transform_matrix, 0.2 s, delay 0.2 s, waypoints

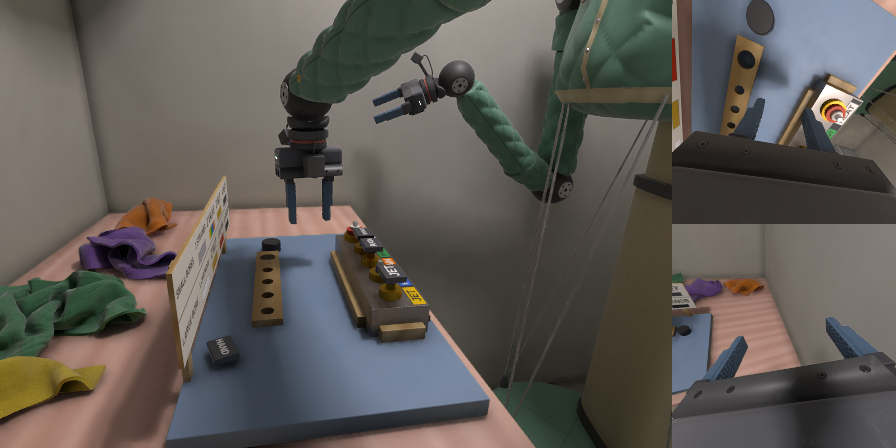R 596 -127 299, 93 -6 -37, 7 -94 34, 110. L 705 288 123, -1 0 -100, -89 -45 1, 53. Camera 577 941 322, 11 -94 -31, -99 -12 1
right matrix: 0.370 0.070 0.926 0.596 0.338 -0.939 -0.064 -0.127 0.865 0.337 -0.371 0.299; gripper: 0.110
left matrix: 0.447 -0.895 -0.009 0.705 -0.895 -0.447 -0.004 0.288 -0.001 0.009 -1.000 0.123; gripper: 0.053

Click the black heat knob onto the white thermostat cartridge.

right matrix: 0.369 0.070 0.927 0.595 0.338 -0.939 -0.064 -0.126 0.866 0.337 -0.370 0.300
left matrix: 0.516 -0.856 -0.002 0.783 -0.856 -0.516 0.000 0.234 -0.001 0.002 -1.000 0.086
